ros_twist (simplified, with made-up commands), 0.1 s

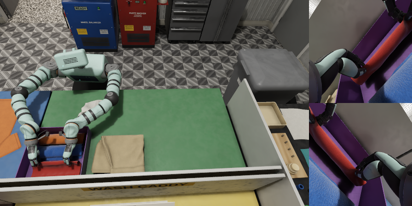R 840 -115 867, 30 2 -95, 94 18 30, 0, tips 13 36 103, 18 47 104, 4 46 104. L 828 59 866, 30 2 -95, -95 6 -30, 2, tips 13 -34 103, 18 -48 104, 3 -50 104. Base. Camera 1172 491 1953, -58 4 -81, 0 100 5

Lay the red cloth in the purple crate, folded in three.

right_twist: {linear: {x: -0.026, y: 0.000, z: -0.030}, angular: {x: 0.03, y: 0.14, z: 0.00}}
right_gripper: {position: 0.000}
right_thumb: {thumb_x: 0.000, thumb_y: 0.000, thumb_z: 0.000}
right_index: {index_x: 0.000, index_y: 0.000, index_z: 0.000}
right_middle: {middle_x: 0.000, middle_y: 0.000, middle_z: 0.000}
left_twist: {linear: {x: -0.023, y: -0.002, z: -0.031}, angular: {x: 0.03, y: 0.14, z: 0.00}}
left_gripper: {position: 0.000}
left_thumb: {thumb_x: 0.000, thumb_y: 0.000, thumb_z: 0.000}
left_index: {index_x: 0.000, index_y: 0.000, index_z: 0.000}
left_middle: {middle_x: 0.000, middle_y: 0.000, middle_z: 0.000}
cmd_vel: {linear: {x: 0.000, y: 0.000}, angular: {z: 0.00}}
